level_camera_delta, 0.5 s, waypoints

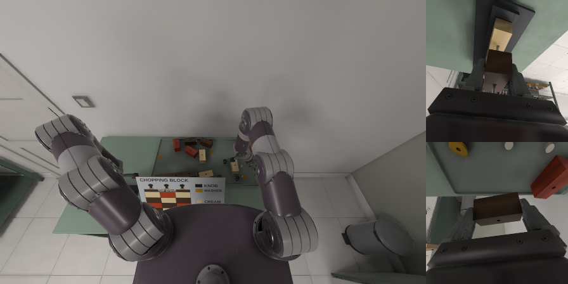R 253 833 443, 52 85 12, -25 1 97, 85. L -508 783 267, -43 90 -6, 11 -1 -99, 44. Base. Head 0 54. Camera 941, 0 81 58, 100 0 0

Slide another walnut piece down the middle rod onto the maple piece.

R500500500500500500490 L502522497500513500490 B500500500 E501500
